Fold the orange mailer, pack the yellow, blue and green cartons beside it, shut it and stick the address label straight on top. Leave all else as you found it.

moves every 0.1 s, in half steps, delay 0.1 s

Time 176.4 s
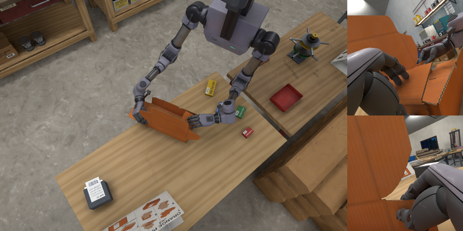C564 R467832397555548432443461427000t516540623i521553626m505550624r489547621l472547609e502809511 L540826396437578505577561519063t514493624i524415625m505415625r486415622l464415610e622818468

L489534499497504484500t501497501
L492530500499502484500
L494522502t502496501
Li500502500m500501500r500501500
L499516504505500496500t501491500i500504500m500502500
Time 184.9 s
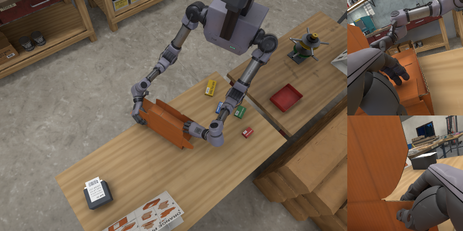C564 R466832396558551437440474424000t515540623i521552626m505550625r489548622l472546609e503808509 L539830387485592537587530460093t511524618i524416626m505415625r486414621l464415610e603799428

L502502501500500500500r500501500
hold
Lt500495502
Lt502484506
Lt503477506
Lt504471506
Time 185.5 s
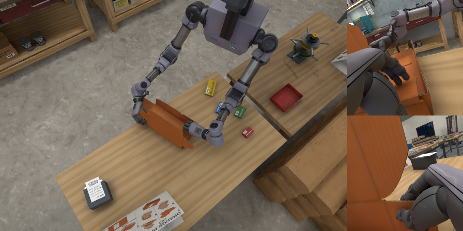C564 R466832396558551437441473424000t515540623i521552626m505550625r489548622l472546609e503808509 L540830387485592537586530460084t512515622i524416626m505415625r486414621l464415610e603799428

Lt503475503
Lt503478500
Lt502485499
Lt503481497
Lt503481496
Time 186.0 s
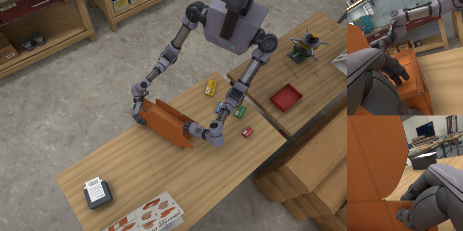C564 R466832396558551437440474424000t515540623i521552626m505550625r489548622l472546609e503808509 L540830387485592537587530460055t517485625i524416626m505415625r486413621l464415610e603799428

Lt502481495
Lt502481495
Lt501482495
Lt500484497
hold
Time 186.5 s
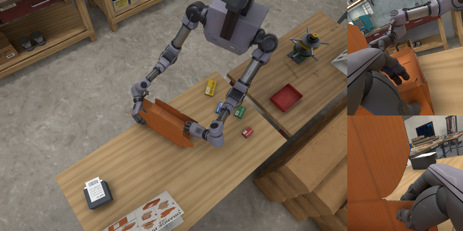C564 R466833396558551436440474424000t515540623i521553626m505550625r489548622l472546609e502808509 L541830387486592537587530460046t520476623i524416626m505415625r486413621l464415609e603799428

hold
L494510502497500490500t496505502
L496522501494500481500t496509502
L501528502493500477500t496511502
L507528502495500476500
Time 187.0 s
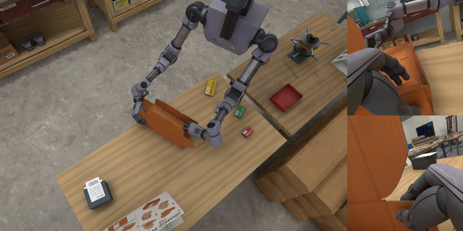C564 R466832396558551437440473424000t515540623i521552626m505550625r489548622l472546609e503808509 L541834387496594534589518459053t517484626i524416626m505415625r486414621l464415609e599798429

L507526504497500482500t500499500
L506524505497500490500t500494499
L504520507t501493499
L504518507
L503512503
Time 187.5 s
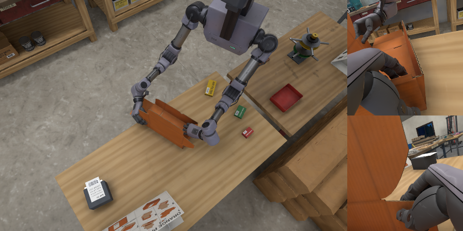C564 R466832396558551437441473424000t515540623i521552626m505550625r489548622l472546609e503808509 L542840388504595532590510458050t517480625i524416626m505415625r486414621l464414609e597798431

hold
hold
Rt502532483m500495498l501498499 Lt500497500i499507500m500507500r501508500l501505500
L502502501501498498500t502482500i499512501m500511502r501511501l502511501
Lt503478498i498518498m500517496r502517497
Lt504475497i498518497m500517495r501517497
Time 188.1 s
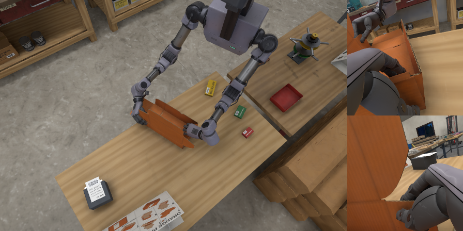C564 R466832396558551437441473424000t515540623i521552626m505550625r489548622l472546609e503808509 L542840388504595532590510459038t517476626i523424626m505422627r486420622l465419610e597798431

Lt505466491i498518495m500517494r501517496
Lt505465491i499517495m500517494r501517495
Li499517494m500516493r501517495l501503500
Li499517494m500516493l501505500
Lr501516495l501505500
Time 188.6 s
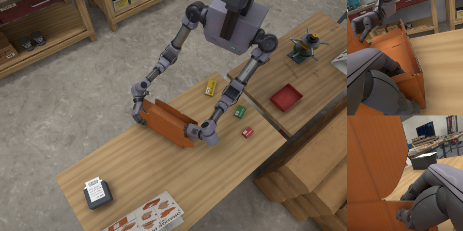C564 R466832396558551437441473424000t515540623i521552626m505550625r489548622l472546609e503808509 L542840388505595532590509457028t518475628i522434624m505430624r487428620l466424610e596797431

hold
hold
L507512502
L508520506
L509526508
L509532510
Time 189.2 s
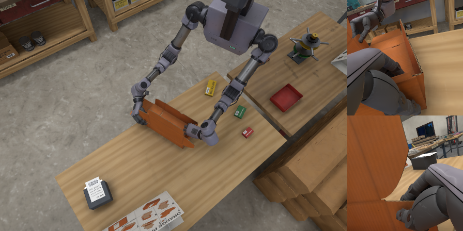C564 R466832395558551437441473424000t515540623i521552626m505550625r489548622l472546609e503808509 L541840389505595532590510457027t518476628i522436624m505432623r487430620l466427610e596797431

L509532510
Lt502476494l501503500
Lt503470492l501504500
Lt504465489l501506499
L513530509t501477495i500496500m500495500r499494500l498492500
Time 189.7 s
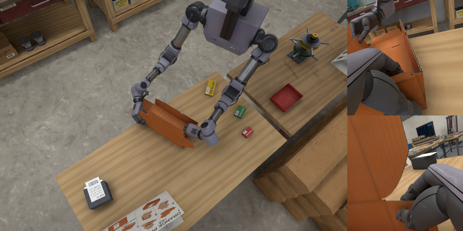C564 R466832395558551437441474424000t515540623i521552626m505550625r489548622l472546609e503808509 L541841389504595531590510457028t519478628i522438623m505434621r487432619l467429610e596798431

Lt496517497i501490500m500488500r499485501l499494501
Lt494526496i501485502m500487501r498483502
Lt494533495i502482502m500486501r498482501l500498501
Lt497520496i502482501m500486500r498484499l499497500
Lt499508498i501486499m500487499r499490498l499495500
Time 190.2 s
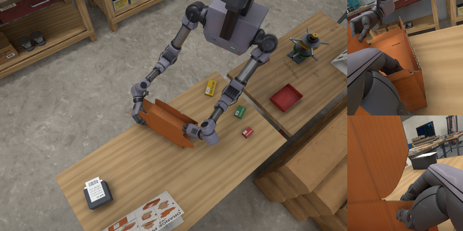C564 R466832395558551437441474424000t515540623i521552626m505550625r489548622l472546609e503809509 L541842388503596529590510457063t514499625i523422625m505420622r486414621l465422611e597799432

Rl502498499 Lt500499501i501489498m500490499r500497499l498492498
Rl502498499 Lt500497501i501494498m500495499r500501500l498491498
Rl502498499 L512520511t500496501r500502500l498489496
Rl502498499 Ll497489496
Rl502498499 Ll497488495
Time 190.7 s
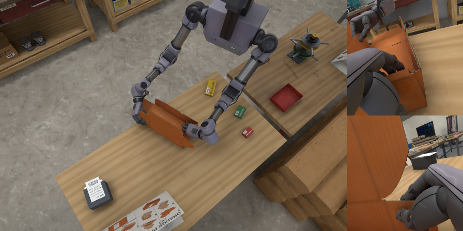C564 R466832395558551437441474424000t515540623i521552626m505550625r489548622l472546609e503808509 L541842388503596528590510458083t513504624i525406623m505406621r485406619l463409608e597799433

Rl502498499 Ll499493497
Rl502498499 Ll500501501
Rl502498499 Ll502507503
Rl502498499 Lt502488500i499511502m500508504r501511503l501506503
Rl502498499 Lt504472501i499510503l502509503
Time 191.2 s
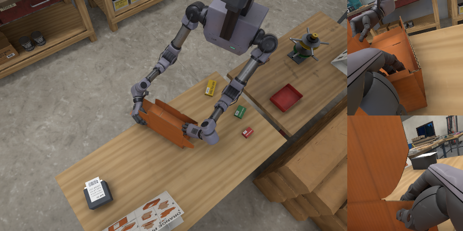C564 R466832395558551437441474424000t515540623i521552626m505550625r489548622l472546608e503808509 L541842388503596528590510458082t513503624i525406623m505406621r485406619l462405607e597799433

Rl502498499 Lt505469502i499508503m500508504r501511503l503515504
Rl502498499 Lt504473500i498518498m500517497r502518498l503516504
Rl502498499 Lt504476498i498518498m500518496r502518497l503516503
Rl502498499 Lt505468493i498518498m500517496r501517496l503516501
Rl502498499 Lt505465491i499516496m500513497r501516495l503516500
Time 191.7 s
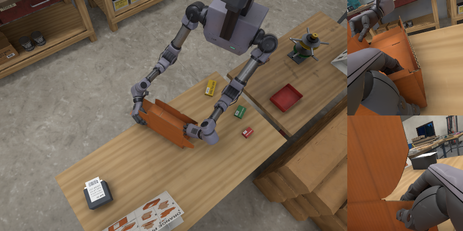C564 R466832395558551437441474424000t515540623i521552626m505550625r489548622l472546608e503808509 L541842388504596528590509457032t517476627i523430624m505428622r487428620l466426612e597798433

Rl502498499 Lt505465490i499515495m500513497r501516494l503516499
Rl502498499 Lt505466490i499516494m500512497r501516493l503516498
Rl502498499 Li499515493m500512496r501515493l503516498
Rl502498499 Li499515493m500513495r501515492l503516497
Rl502498499
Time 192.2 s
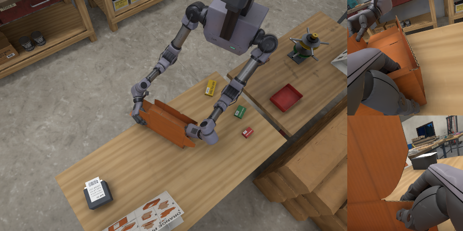C564 R466832395558551437441473424000t515540623i521552626m505550625r489548622l472546608e503809508 L541842388505596527589508456017t518474627i521443620m505441620r488440617l469439612e596798432

Rl502498499 Lt502482495i499512495m500513494r501513495
Rl502498499 L511516509t504470491i499512496m500513493r501513495
Rl502498499 L512504505t505462487i499512495r501513494
Rl502498499 L513494502t506458485
Rl502498499 L510494499t506458484
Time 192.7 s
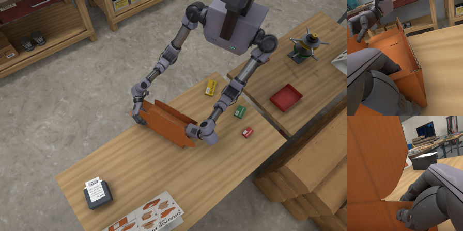C564 R467832395558551437441473424000t515540623i521552626m505550625r489548622l472546608e503809508 L541842389505595530589509456015t518476627i521447620m505445619r488444616l470443612e596798432

Rl502498499 Lt506457483
Rl502499499
Rl502499499
Rl502499499
Rl502499500
Rl502500500 L503498497
Rl502499500 L503494495
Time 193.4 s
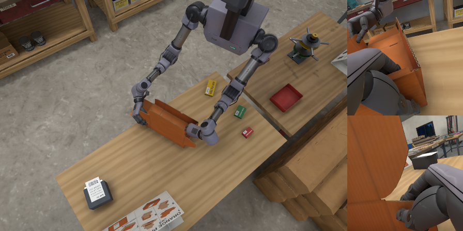C564 R467832395558551437441474424000t516540623i521552626m505550625r489548622l472546608e503809508 L542841389506595531589509456014t518475627i521447620m505445619r488444616l470443612e596797431

Rl502498499 L502490493
Rl502498499
Rl502499499
Rl502499500
Rl502499500
Rl502499500
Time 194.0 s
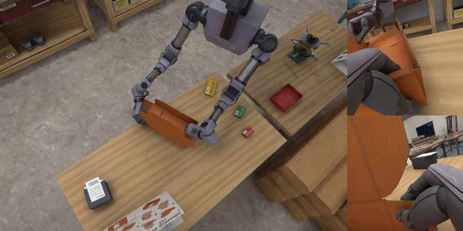C564 R467833395558551437440474424000t516540623i521553626m505550625r489547621l472545608e503809508 L542840389507595531589508456014t518475627i521447620m505445619r488444616l470443612e596797431

Rl502499499
Rl502499499 Lt503473493i499514492m500513492r501513493l500498500
Rl502499499 Lt505463487i499515491m500514491r501514493
Rl502500499 Lt505460485i499515492l500499499
Rl502499500 Lt506457483
Rl502499500 Lr501513492
Rl502499500
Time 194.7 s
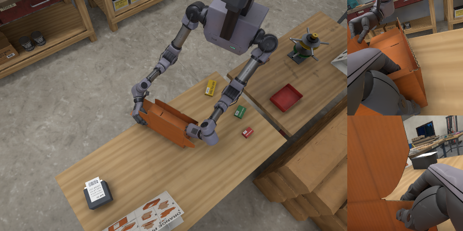C564 R467833395558551437440474424000t516540623i521553626m505550625r489547621l472546608e503809508 L542840388506595531590508456014t518476627i521448620m505446619r488445616l469441611e596797431

Rl502499499 Lt506457482
Rl502499499
Rr500498499l502499499
Rl502500500
Rt501532483l502500500
Rl502499500
Rl502499499
Rl502499499 L503500497
Rl502499499 L502506499
Rl502499500 L502508501
Rl502499500 L502506501
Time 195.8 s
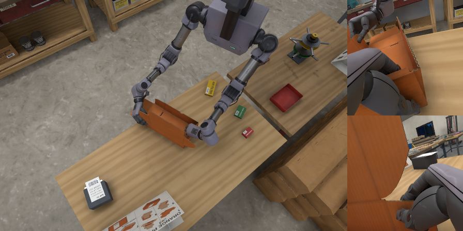C564 R467832395558551437440474424000t516540623i521552626m505550625r489547621l472545608e503809508 L542840388506595531590508456013t518475626i521448620m505446619r488445616l469441611e596797431

Rl502499499
Rl502499499
Rl502499499
Rl502499499
Rl502499499
Rl502499500 L502500499
Rl502500500 L501494498
Rl502499500 L501490496
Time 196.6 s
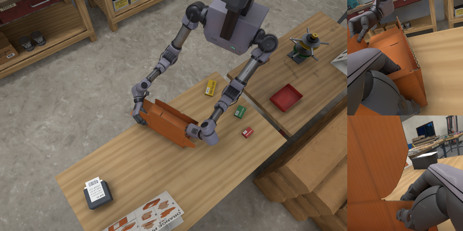C564 R467832395558551437441474424000t516540623i521553626m505550625r489547622l472546608e503809508 L542841389506595531590509456013t518475626i521448620m505446619r488445616l469441611e596797431

Rl502499499
Rl502499499
Rl502499499
Rl502500500
Rl502500500
Rl502500500
Rl502499499 Lt503474495r501514493l501506498
Rl502499499 Lt504468491i499515491m500514491r501514492l502508497
Rl502499500 Lt504466490l502510497
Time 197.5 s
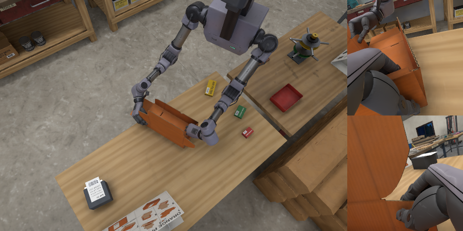C564 R467833395558551437440474424000t516540623i521552626m505550625r489547622l472546608e503809508 L542840388506595531590508456014t518477627i521449620m505447619r488446616l470443610e596797431

Rl502500500 Lt505460487l503512495
Rm500494497l502499500 Lt506457484r501513492l503514494
Rl502499499 Li499513492l503514494
Rl503499499 Li499513491m500512491
Rl502499499
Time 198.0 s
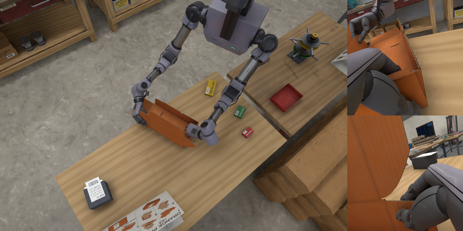C564 R467833395558551437440474424000t516540623i521553626m505550625r489547622l472546608e503809508 L542840389506595531589509456012t518477627i521451619m505449618r489448615l471447609e596797430

Rl502499500
Rl502500500
Rl502499500
Rl503499499
Rl503499499
Rl503499499 L505500496
Rl502500500 L506506498
Rl502500500 L506510500
Rl503499500
Rl503499499
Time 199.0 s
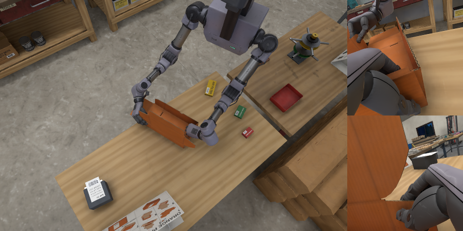C564 R467832395558551437440474424000t516540623i521552626m505550625r489547622l472546609e503809508 L542841389506595531589508456009t519476627i521452618m505451617r489450615l471449608e596797431

Rl503499499
Rl503499499
Rl503499500
Rl503499500
Rl503499499 L504504501t497484497i501484507m500487508r499488507l498492501
Rl503499499 L510512505503490503500t497479496i501486507m500488508
Rl503499499 L514520511503488503500t498475494i501490505m500492506r499491505l499494501
Rl503498499 L508524512504490501500t500475494
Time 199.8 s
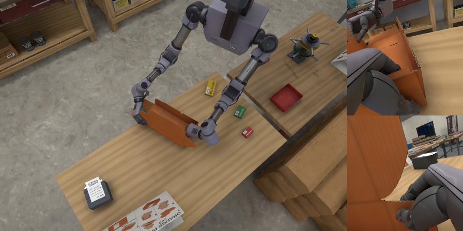C564 R467832395558551437441474424000t515540623i521552626m505550625r489548622l472546609e503809508 L543841389506595530590509456017t516475627i521442623m505442623r488441620l469441610e597798432

Rl503498499 L506530513m500501500
Rl503498499 L505534517
Rl503498499
Rt501533482m500495497l503498499 L508520512
Rl503498499 L509512508
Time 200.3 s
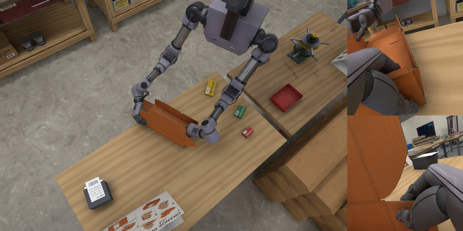C564 R467832395558551437441473424000t515540623i521552626m505550625r489548622l472547609e503808508 L543842389505596526590507457017t516473627i522440624m505441624r488439621l469439610e597800434

Rl503498499 L507514508
Rl503498499 L505518511
Rl503498499 L504524513
Rm500495498l503498499 L505530515
Rl503498499 L505534517
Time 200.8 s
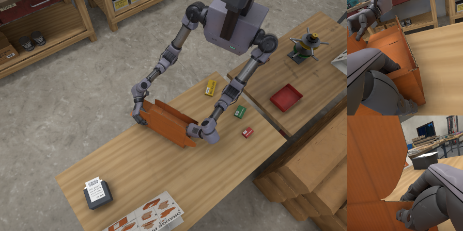C564 R467832395558551437441473424000t515540623i521552626m505550625r489548622l472547609e503809508 L543842389506596527590507457017t515472627i522440624m505441625r488439621l469439610e597799434

Rl503498499 L504538520
Rl503498499
Rl503498499
Rl503498499
Rl503498499
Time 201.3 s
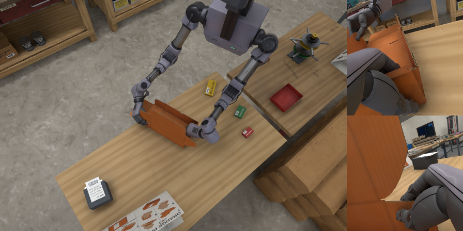C564 R467832395558551437441473424000t515540623i521552626m505550625r489548622l472547609e503808508 L543842389505597525590506457017t516472627i522440624m505441624r488439621l469439610e597800435

Rl503498499 L506536521t500478494m500499500r500499500l500501499
Rl503498499 L507536523t500488496i501495501m500494500r500494501l499497500
Rl503498499 L505536524t499503498i501487502m500486501r499488501l498489500
Rl504498499 Lt499510498i502483502m500484501r499485501l497484500
Rl504498499 Lt499510498i501487501m500488501r499489500l497486499
Rl504498499 Lt499508498m500494500
Rl504498499 Lt500504500
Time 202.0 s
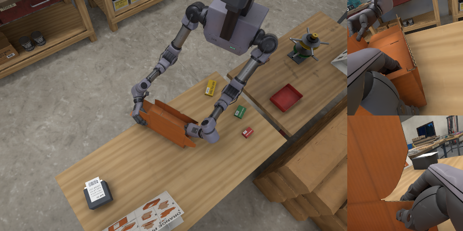C564 R467832395558551437441474424000t515540623i521552626m505550625r489548622l472546609e503809508 L542843390503596526591509459043t515482624i523424626m505424626r487423622l466423609e598801436

Rl504498499 Lt500501500
Rl504498499 L512528519t500499501l500501500
Rl504498499 L511524517
Rl504498499 L511520517t500499500
Rl504498499
Rl504499499
